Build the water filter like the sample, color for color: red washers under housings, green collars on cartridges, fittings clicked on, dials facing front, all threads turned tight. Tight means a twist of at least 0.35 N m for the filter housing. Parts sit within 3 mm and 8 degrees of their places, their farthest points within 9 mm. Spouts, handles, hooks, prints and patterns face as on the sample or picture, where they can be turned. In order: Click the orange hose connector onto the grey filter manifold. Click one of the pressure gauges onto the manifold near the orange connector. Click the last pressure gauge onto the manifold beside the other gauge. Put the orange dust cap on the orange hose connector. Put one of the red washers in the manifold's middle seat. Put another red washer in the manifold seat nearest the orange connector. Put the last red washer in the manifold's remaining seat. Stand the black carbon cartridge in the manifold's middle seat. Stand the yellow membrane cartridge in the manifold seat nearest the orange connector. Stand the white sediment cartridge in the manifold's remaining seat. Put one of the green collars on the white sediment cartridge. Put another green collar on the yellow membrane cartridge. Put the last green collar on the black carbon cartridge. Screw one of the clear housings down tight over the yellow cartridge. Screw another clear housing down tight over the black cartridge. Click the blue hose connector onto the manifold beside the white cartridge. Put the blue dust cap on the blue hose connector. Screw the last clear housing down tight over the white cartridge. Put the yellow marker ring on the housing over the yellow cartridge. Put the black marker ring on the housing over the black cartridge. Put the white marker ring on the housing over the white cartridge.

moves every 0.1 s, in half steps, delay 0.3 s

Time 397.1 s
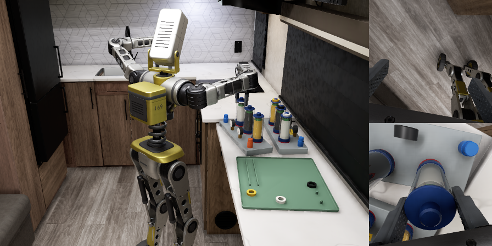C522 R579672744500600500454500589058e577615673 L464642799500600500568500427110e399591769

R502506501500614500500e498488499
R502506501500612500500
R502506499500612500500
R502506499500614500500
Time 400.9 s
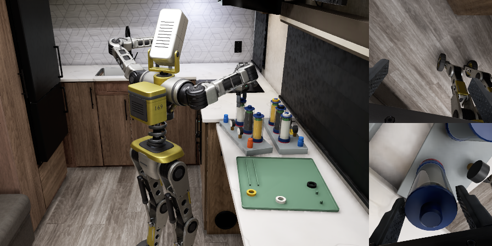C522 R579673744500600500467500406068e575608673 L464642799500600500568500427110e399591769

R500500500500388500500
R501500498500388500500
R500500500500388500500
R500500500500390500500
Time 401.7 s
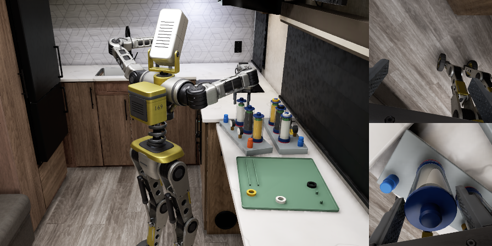C522 R580673744500600500597500474068e576613673 L464642799500600500568500427110e399591769

R500500500500388500500
R500500500500388500500
R502500499500388500500
R500500500500388500500
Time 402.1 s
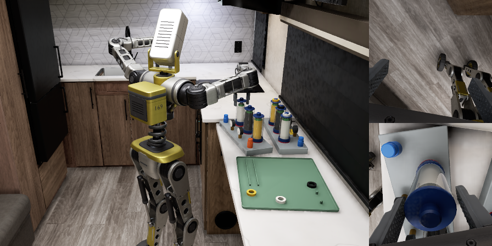C522 R579673745500600500584500554068e576613673 L464642799500600500569500427110e399591769

R500500500500388500500
R500500500500388500500
R500500500500388500500
R500500500500388500500
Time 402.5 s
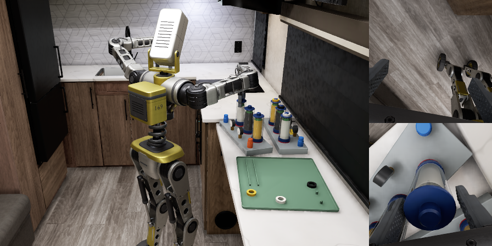C522 R580673744500600500517500599068e577615672 L464642799500600500568500427110e399591769

R500500500500390500500
R502500501500390500500
R500500500500388500500
R500500500500396500500
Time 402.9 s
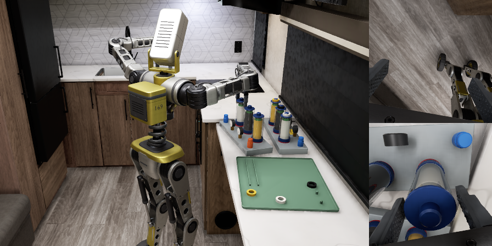C522 R580673744500600500439500579068e577616672 L464642799500600500568500427110e399591769

R500500500500434500500
hold
R500500500500496500500
hold
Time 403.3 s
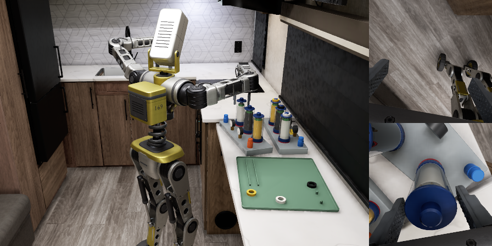C522 R580673744500600500403500522068e577617672 L464642799500600500568500427110e399591769

hold
R500500500500508500488e498488499
R500500500500520500500e498488499
R500498500500556500500
R502498501498592499500
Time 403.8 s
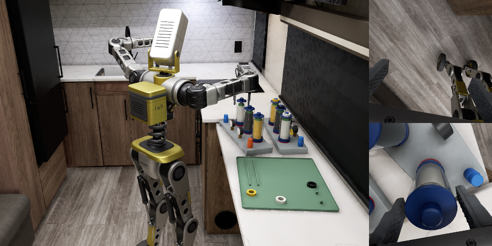C522 R580673744500600500402500521068e577616672 L464642799500600500569500427110e399591769

R502498501498608499500
R502500501500610500497
R502500501501612498500
R502500501501612498500
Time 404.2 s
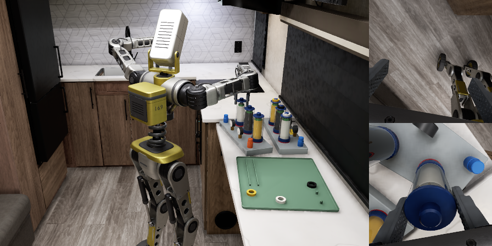C522 R579673744500600500424500564059e577615673 L464642799500600500568500427110e399591769

R502500501500612500500
R502500501500612500500
R502500501500612500500
R502500501500612500500
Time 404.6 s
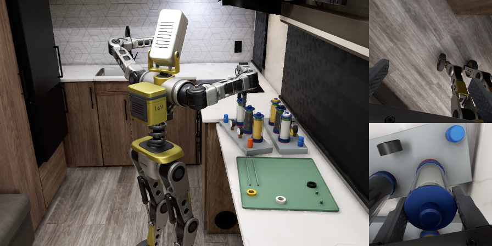C522 R580673744500600500495500600059e577615672 L464642799500600500568500427110e399591769

R502500501500612500500
R502500501500612500500
R502500501500612500500
R502500501500612500500
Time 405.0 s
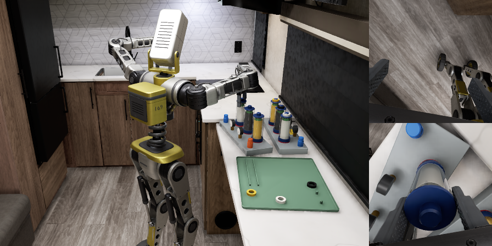C522 R579673744500600500570500571059e576614672 L464642799500600500568500427110e399591769

R502500501500612500500e497486503
R501500502500612500500
R502500501500612500500
R502500501500612500500
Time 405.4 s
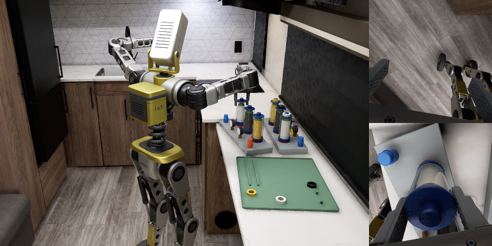C522 R579673744500600500600500497059e576612672 L464642799500600500568500427110e399591769

R502500501500612500500
R502500501500612500500
R504500501500612500500
R504500501500612500500
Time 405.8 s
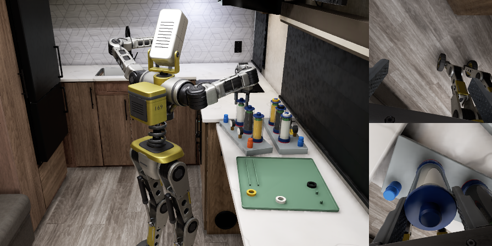C522 R579673744500600500565500424059e576611673 L464642799500600500569500427110e399591769

R504500501500612500500
R504500501500612500500
R502500501500612500500
R502500501500612500500e495486503
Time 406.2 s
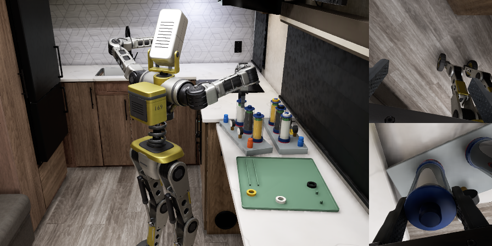C522 R579673744500600500488500401059e575609673 L464642799500600500569500427110e399591769

R502500501500612500500
R502500499500606500500
R502498499500566500500
R502498499500524500500
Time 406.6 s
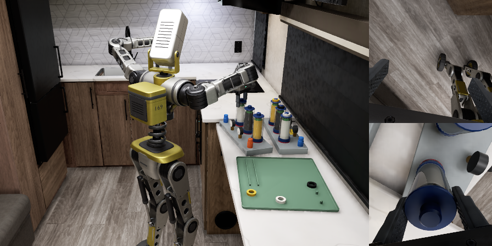C522 R579673744500600500419500441058e574607673 L464642799500600500568500427110e399591769

hold
hold
R502498501500492500510
R502498501500480500500
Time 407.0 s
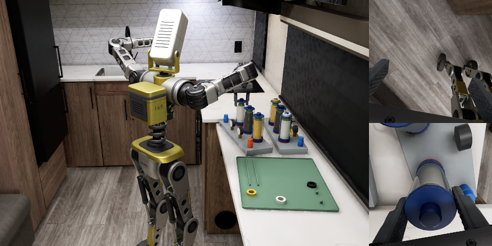C522 R579673744500600500402500478058e574606673 L464642799500600500569500427110e399591769

R500500500500444500500
R500502500500408500500
R498502499500390500500
R501500498500388500500
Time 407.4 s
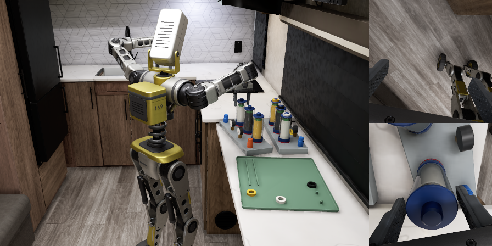C522 R580673744500600500406500467068e574607673 L464642799500600500568500427110e399591769

R500500500500388500500
R500500500500390500500
R500500500500388500500
R500500500500388500500
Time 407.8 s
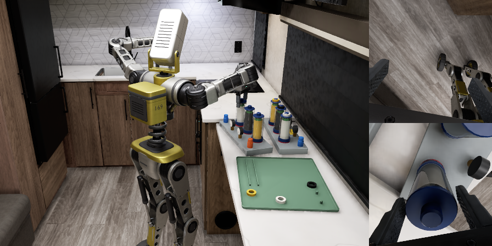C522 R580673744500600500458500409068e575609673 L464642799500600500568500427110e399591769

R500500500500388500500e500502500
R500500500500388500500
R499500502500388500500
R500500500500388500500
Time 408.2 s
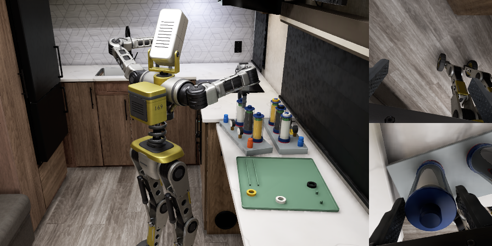C522 R580673744499600500538500407068e576611673 L464642799500600500568500427110e399591769

R500500500500388500500
R500500500500388500500
R500500500500388500500
R500500500500388500500
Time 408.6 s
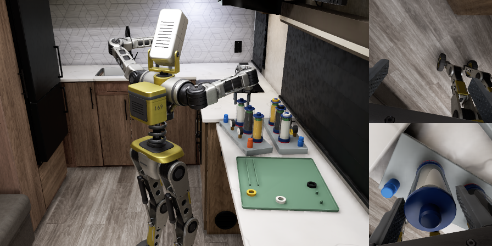C522 R580673744500600500594500465068e576612673 L464642799500600500568500427110e399591769

R500500500500388500500
R500500500500390500500
R500500500500390500500
R500500500500388500500
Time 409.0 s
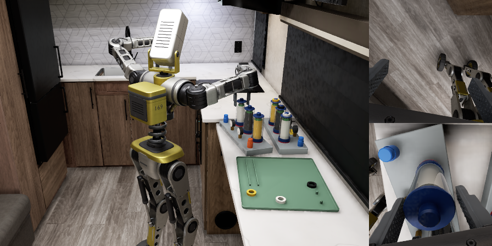C522 R580673744500600500589500546068e576614673 L464642799500600500568500427110e399591769

R500500500500388500500
R500500500500388500500e501498498
R500500500500388500500
R500500500500388500500
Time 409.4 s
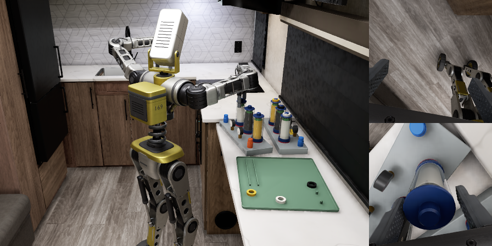C522 R580673744500600500527500596068e577616672 L464642799500600500568500427110e399591769

R500502500499388502500
R500500500500388500500
R500500500500388500500
R500500500500396500500
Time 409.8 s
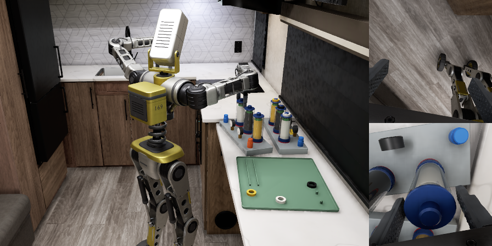C522 R580673744500600500447500585068e577616672 L464642799500600500568500427110e399591769

R500500500500434500500
hold
hold
hold
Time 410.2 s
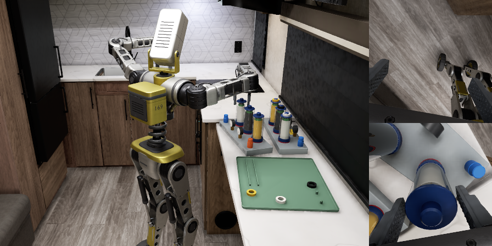C522 R580673744500600500403500525068e577617672 L464642799500600500568500427110e399591769

R500500500500506500488
R500500500500520500500
R500500500500556500500
R502500499498592499500
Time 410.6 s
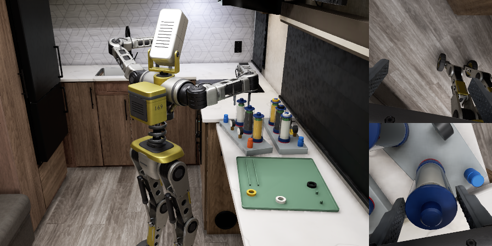C522 R580673744500600500402500521068e577617672 L464642799500600500568500427110e399591769

R502500499498608499500
R502500501500612500500e499488498
R502500501501612498500
R502500501500612500500
